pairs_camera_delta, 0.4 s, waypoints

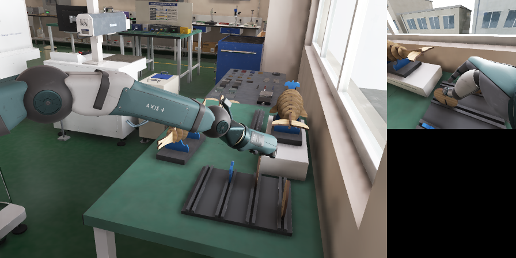R 194 66 873, 16 39 90, 96 14 -23, 7, tips 15 31 124, 16 63 125, 6 44 74. Base. Camera 541, 3 -92 -40

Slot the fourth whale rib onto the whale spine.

position x=-1 y=+34 z=+15 rotation rx=+0.1 ry=-0.1 rz=+0.0 grip=+1 thumb thumb_x=+0 thumb_y=+0 thumb_z=+0 index index_x=+0 index_y=+0 index_z=+0 middle middle_x=+0 middle_y=+0 middle_z=+0 | base forward=+0 left=+0 turn_left=+0.0
